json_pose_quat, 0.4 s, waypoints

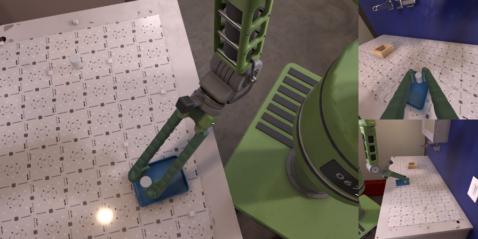R 428 -386 48, 79 -17 -59, -21 -98 0, 30. Camera 534 -245 889, -30 -17 -94, -53 85 1
{"arm": {"position": [0.428, -0.386, 0.048], "rotation": [0.046, 0.887, -0.094, 0.451], "gripper": 0.030}}

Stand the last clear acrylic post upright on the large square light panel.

{"arm": {"position": [0.429, -0.388, 0.054], "gripper": 0.016}}
